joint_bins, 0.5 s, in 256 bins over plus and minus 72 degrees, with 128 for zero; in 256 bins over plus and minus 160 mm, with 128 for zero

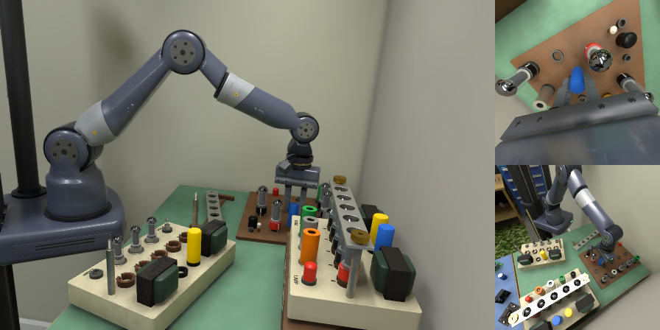R joints 25 53 60 0 67 107, 577 -241 866, 0 0 -100, -75 66 0, 26. Torso joints 449. Base. Camera 33 -991 1255, 44 85 -29, 89 -44 7

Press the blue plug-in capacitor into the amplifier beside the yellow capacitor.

128 125 126 128 133 128 0 128 128 128 128
